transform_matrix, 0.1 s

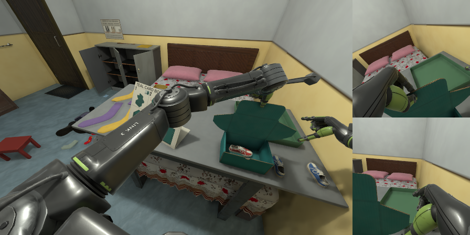R 668 -325 235, 38 54 -75, 92 -17 35, 71, tips 14 -12 123, 15 103 124, 6 44 75, -10 40 66, -22 39 59. L 670 -137 313, 20 -25 -95, -98 -9 -18, 0, tips 16 -39 123, 17 -51 125, 6 -45 62, -10 -43 56, -22 -42 51. Base. Camera 103 30 624, 70 30 -65, 39 -92 0
right matrix: -0.062 0.923 0.380 0.668 0.821 -0.169 0.545 -0.325 0.567 0.347 -0.747 0.235; gripper: 0.071; thumb: 0.014 -0.012 0.123; index: 0.015 0.103 0.124; middle: 0.006 0.044 0.075; ring: -0.010 0.040 0.066; little: -0.022 0.039 0.059
left matrix: 0.038 -0.980 0.197 0.670 -0.965 -0.087 -0.247 -0.137 0.259 -0.181 -0.949 0.313; gripper: 0.000; thumb: 0.016 -0.039 0.123; index: 0.017 -0.051 0.125; middle: 0.006 -0.045 0.062; ring: -0.010 -0.043 0.056; little: -0.022 -0.042 0.051
base: 0.000 0.000 0.000

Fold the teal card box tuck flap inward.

right matrix: -0.063 0.923 0.380 0.668 0.821 -0.169 0.545 -0.325 0.567 0.347 -0.747 0.235; gripper: 0.055; thumb: 0.015 -0.001 0.124; index: 0.015 0.091 0.125; ring: -0.010 0.041 0.066; little: -0.021 0.039 0.059
left matrix: 0.025 -0.969 0.244 0.667 -0.966 -0.086 -0.243 -0.137 0.256 -0.230 -0.939 0.312; thumb: 0.018 -0.062 0.112; index: 0.022 -0.027 0.112; ring: -0.010 -0.044 0.055
